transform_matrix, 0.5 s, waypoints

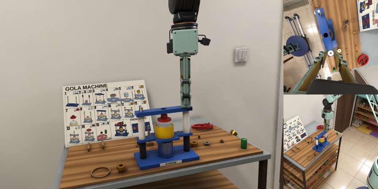R 764 -188 1106, 0 0 -100, 83 -55 0, 35. Base. Camera 144 268 1270, 90 -41 -18, -42 -90 -6
matrix: 0.554 0.832 0.003 0.764 0.832 -0.554 0.001 -0.188 0.002 0.002 -1.000 1.106; gripper: 0.035
base: 0.000 0.000 0.000

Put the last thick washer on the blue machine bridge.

matrix: 0.555 0.832 0.003 0.766 0.832 -0.555 0.000 -0.198 0.002 0.002 -1.000 1.145; gripper: 0.043
